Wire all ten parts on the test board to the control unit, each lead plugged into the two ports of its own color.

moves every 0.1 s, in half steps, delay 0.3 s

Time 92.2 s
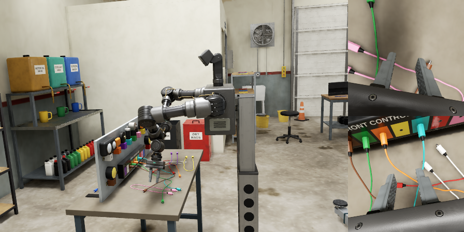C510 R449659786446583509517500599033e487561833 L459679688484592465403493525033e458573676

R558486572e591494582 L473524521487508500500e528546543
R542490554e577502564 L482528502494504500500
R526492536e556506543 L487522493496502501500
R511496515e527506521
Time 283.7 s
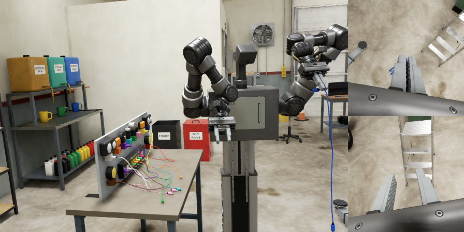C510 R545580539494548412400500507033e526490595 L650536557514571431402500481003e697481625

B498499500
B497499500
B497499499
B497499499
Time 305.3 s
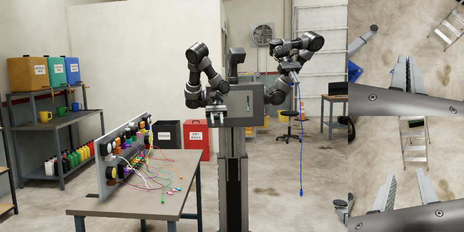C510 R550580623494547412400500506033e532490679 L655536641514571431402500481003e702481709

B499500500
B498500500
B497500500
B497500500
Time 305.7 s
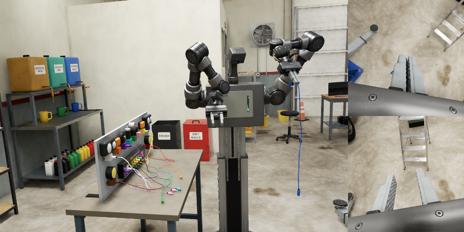C510 R550580623494548412400500506033e532490679 L655536641514571431402500481003e702481709

B497500500
B496500500
B495500500
B495500500
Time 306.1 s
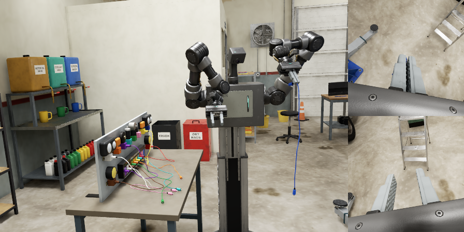C510 R550580624494547412400500506033e532490680 L655536642514571431402500481003e702481710

B495500500
B495500500
B495500500
B495500500
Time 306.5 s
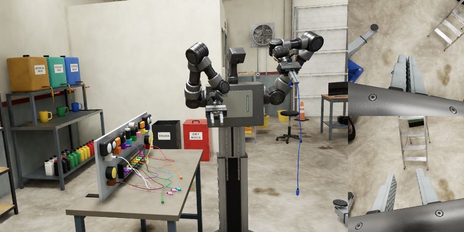C510 R550580625494548412400500506033e532490681 L655536643514571431402500481003e702481712

B494500500
B494500500
B495500500
B495500500
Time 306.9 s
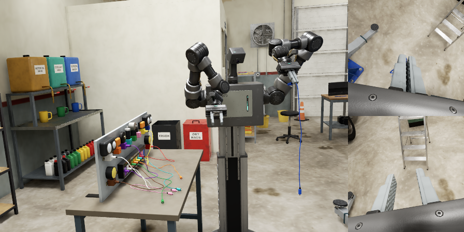C510 R550580627494547412400500506033e532490684 L655536645514571431402500481003e702481714

B496500500
B496500500
B497500500
B497500500
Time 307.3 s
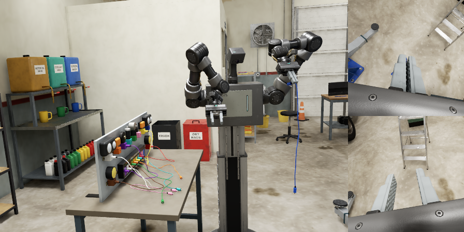C510 R550580630494547412400500506033e532490686 L655535648514571431402500481003e703481716

hold
B498500500
hold
B499500498
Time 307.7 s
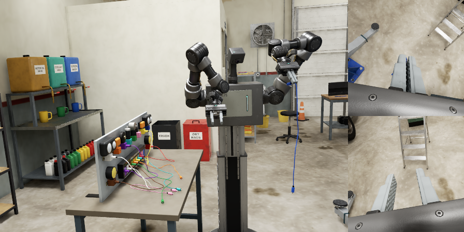C510 R550580631494548412400500506033e532490687 L655536649514571431402500481003e703481718

B500500494
B500500487
B500500481
B500500474
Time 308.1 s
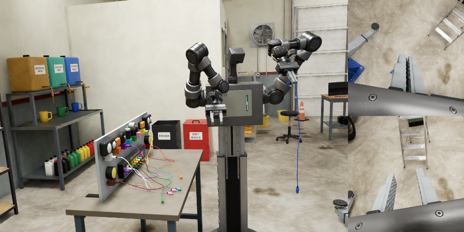C510 R551580632494547412400500506033e532490688 L655536650514571431402500481003e703481718

R496500501 L496498499 B500500468
B500500462
B500500457
L498500501 B500500452
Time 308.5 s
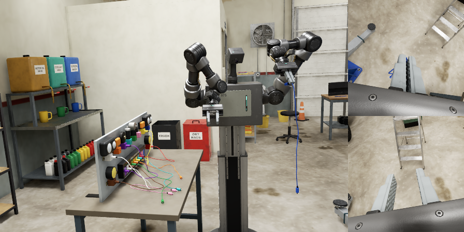C510 R544580634490548413401500511033e529490691 L650536647510571430401500485003e700481713

B500500446
R498500501 B500500440
L498500501 B500500435
B500500431
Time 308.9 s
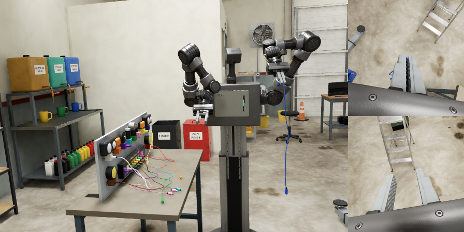C510 R531580640481548414402500521033e520490699 L637535642503571429400500495003e693481700

B500500428
B500500424
B500500421
B500500418
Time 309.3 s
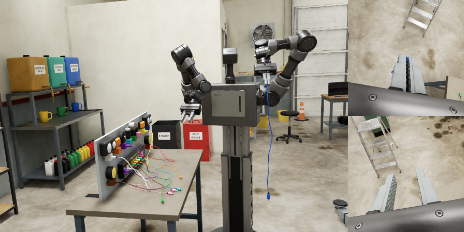C510 R508580655464548420408500540033e510490714 L612536635489571430401500515003e680481683

L498498501 B500500415
R499500503 B500500413
B500500411
B501500411
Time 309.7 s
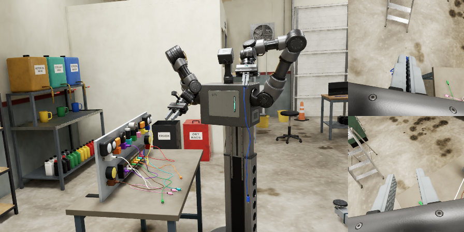C510 R485580677447548430420500560033e500490734 L583536635474571434407500537003e660481666

R501498502 B501500410
L501500502 B500500409
B499500408
B500500410
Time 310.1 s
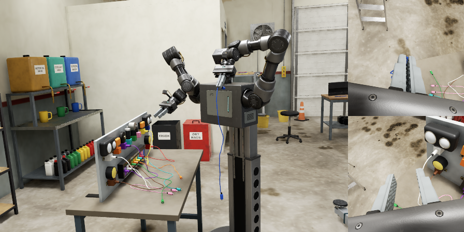C510 R467580707431548445437500578033e495490758 L550535641458571443419500559003e633481653

B500500411
B500500413
B500500414
B500500417
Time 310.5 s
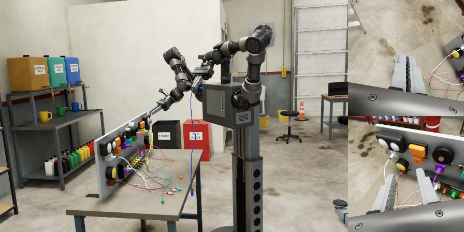C510 R456580742420548464459500591033e497490784 L520536657445571456437500578003e603481647

B500500420
B500500423
B500500426
L502500499 B500500431
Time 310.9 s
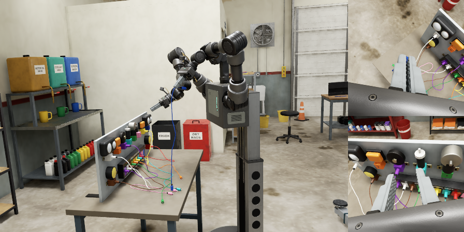C510 R455580776413548485483500599033e505490807 L496536678436571470458500591003e574481648

B500500436
R501500497 B500500441
L501498497 B500500446
B500500451
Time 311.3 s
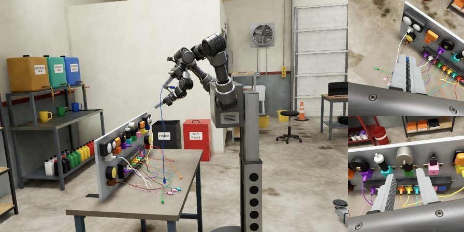C510 R461580805412548504504500600033e516490824 L480536701431571485478500598003e550481655

B500500456
L502500499 B500500462
R499500498 B500500468
B500500473
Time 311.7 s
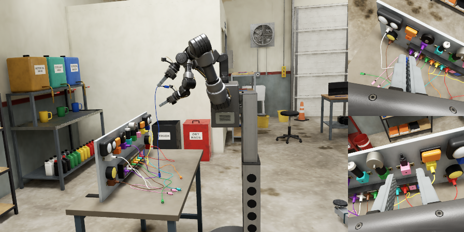C510 R469580825414548518520500598033e526490836 L472535719430571496494500600003e533481663

B500500480
R499498498 B500500487
L501500497 B500500493
hold
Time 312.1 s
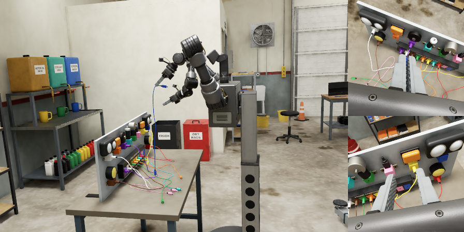C510 R475580837416548526529500596033e534490842 L468536731429571503504500600003e524481669

hold
hold
hold
R500500500 L500498500
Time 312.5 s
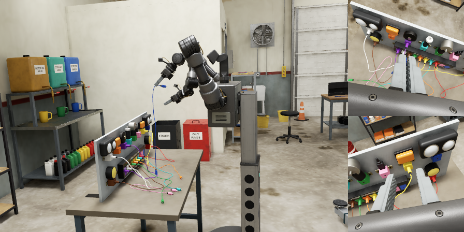C510 R477580840417548528532500595033e536490843 L467536734430571505506500600003e521481671

hold
hold
hold
hold
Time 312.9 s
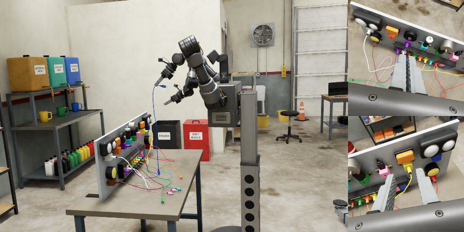C510 R477580840417548528532500595033e536490843 L467536734430571505506500600003e521481671

hold
hold
hold
hold
